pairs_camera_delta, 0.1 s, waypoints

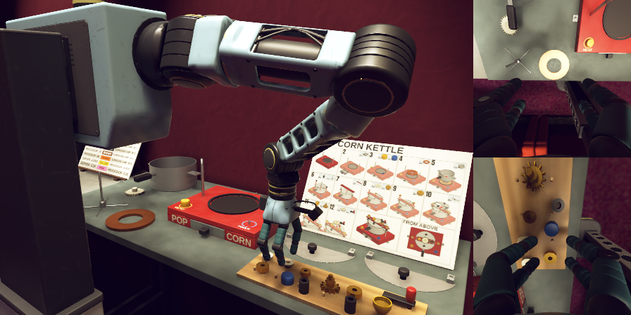R 99 213 779, 0 97 25, -58 20 -79, 40, tips 18 -28 131, 19 28 131, -19 28 131, -19 -28 131. L -344 -120 1086, 1 97 25, 81 13 -56, 85, tips 19 51 131, 19 -51 131, -19 -50 131, -19 50 131. Base. Camera 1301, -1 -97 -25

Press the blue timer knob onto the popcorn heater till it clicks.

R: position x=+1 y=+20 z=+5 rotation rx=+0.1 ry=+1.0 rz=+0.0 grip=-1 index index_x=+0 index_y=+0 index_z=+1 middle middle_x=+0 middle_y=+0 middle_z=+0 ring ring_x=+0 ring_y=+1 ring_z=+0 | L: position x=+0 y=+0 z=+0 rotation rx=+0.3 ry=+0.0 rz=+0.0 grip=+1 thumb thumb_x=-1 thumb_y=+1 thumb_z=+1 index index_x=+0 index_y=-1 index_z=+0 middle middle_x=+0 middle_y=+0 middle_z=-1 ring ring_x=+0 ring_y=+1 ring_z=+0 | base forward=+0 left=+0 turn_left=+0.0
